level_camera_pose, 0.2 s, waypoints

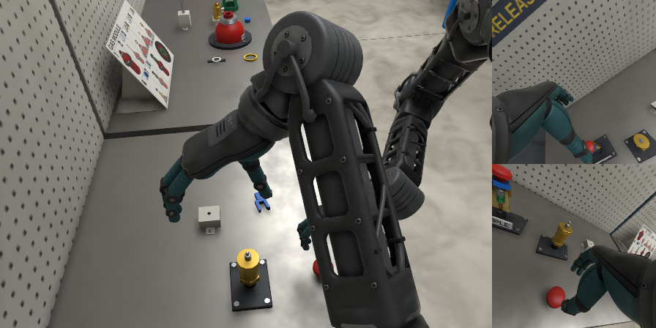R 139 711 476, -1 100 0, -94 -1 33, 61, tips 15 9 124, 24 85 125, 6 85 126, -10 40 66. L -50 370 332, 0 100 0, 100 0 8, 96, tips 15 12 123, 21 -106 124, 4 -106 125, -13 -107 122. Base. Camera 1669, -3 69 72, 100 5 0
R535678369499600500406499533061t500500500i500500500m500500500r500500500 L487592333500600500600500508096t500500500i500500500m500500500r500500500 B500500500

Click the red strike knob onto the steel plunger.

R537681369499600500405500532061m500501500
